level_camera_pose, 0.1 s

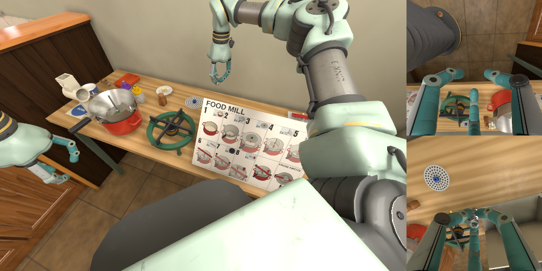R 67 353 592, 1 100 0, 41 -1 -91, 10, tips 0 -12 146, 11 6 146, -12 7 146. L -371 357 166, 1 100 0, -99 1 -13, 43, tips 0 30 146, 25 -15 146, -26 -15 147. Base. Head -24 52. Camera 604, 1 79 61, 100 -1 0
R517588398501600500541499409010t500500500i500500500m500500500 L407589291501600500401501487043t500500500i500500500m500500500 B500500500 E500500

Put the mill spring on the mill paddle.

R518588398501600500541499409000t500507497i490496495m512494493 L408589291500600500401500487043 B514526515
